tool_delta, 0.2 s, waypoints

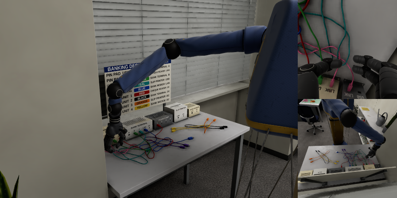R -213 673 1220, -8 99 6, -60 0 -80, 25, tips 0 -25 159, 15 23 160, -15 23 161. Camera 721, -1 29 96, 100 2 0

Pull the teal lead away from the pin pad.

R507501506499501498493t500503500i500496500m500496500
